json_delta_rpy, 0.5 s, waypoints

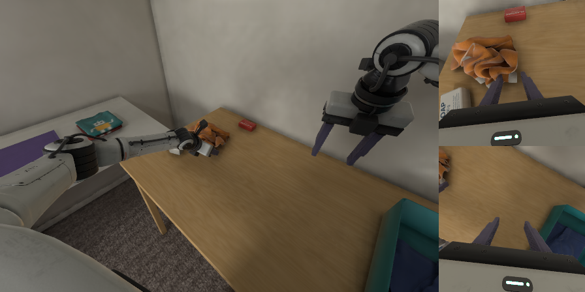R 567 -81 1029, 20 0 -98, 2 -100 0, 71. L 694 345 770, 67 -5 -74, -14 -99 -6, 51. Base. Head 26 41. Camera 145 36 1345, 68 33 -66, 44 -90 0

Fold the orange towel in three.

{"right": {"position": {"x": 0.4, "y": 0.2, "z": -0.1}, "rotation": {"roll": -0.3, "pitch": -0.3, "yaw": -0.6}}, "left": {"position": {"x": 0.1, "y": 3.1, "z": -2.6}, "rotation": {"roll": -0.3, "pitch": 0.8, "yaw": 0.4}, "grip": 0.26}, "head": {"pan": -0.1, "tilt": 0.0}}
